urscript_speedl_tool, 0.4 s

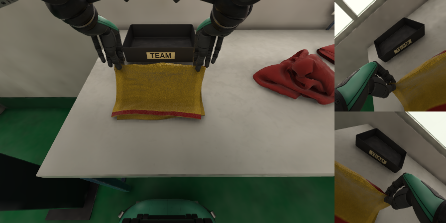R 92 233 340, -5 99 -10, 0 10 99, 2, tips 16 35 125, 21 53 126, 6 52 126, -12 48 122, -28 49 109. L -143 231 342, 5 99 -9, 1 -9 -100, 0, tips 16 -37 124, 22 -51 126, 5 -51 125, -12 -47 122, -28 -49 109. Base. Head 0 38. Camera 1152, 0 81 58, 100 0 0

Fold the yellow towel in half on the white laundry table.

speedl(in_tool([-0.002, 0.067, 0.049, 0.06, 0.00, 0.00]), a=5) # right
rq_move(255) # right
set_thumb([0.000, 0.000, 0.000]) # right
set_index([0.000, 0.000, 0.000]) # right
set_middle([0.000, 0.000, 0.000]) # right
set_ring([0.000, 0.000, 0.000]) # right
set_little([0.000, 0.000, 0.000]) # right
speedl(in_tool([-0.004, -0.067, 0.052, -0.06, 0.00, 0.00]), a=5) # left
rq_move(255) # left
set_thumb([0.000, 0.000, 0.000]) # left
set_index([0.000, 0.000, 0.000]) # left
set_middle([0.000, 0.000, 0.000]) # left
set_ring([0.000, 0.000, 0.000]) # left
set_little([0.000, 0.000, 0.000]) # left
set_base([0.000, 0.000, 0.000])
set_head([0.00, 0.00])
